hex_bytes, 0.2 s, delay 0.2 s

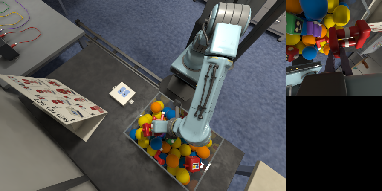R 80 586 128, -43 86 28, -90 -42 -10, 13. Base. Camera 763, 1 91 41, 100 -1 0

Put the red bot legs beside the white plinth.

6E88A08AC86482A8DDFFF800800800
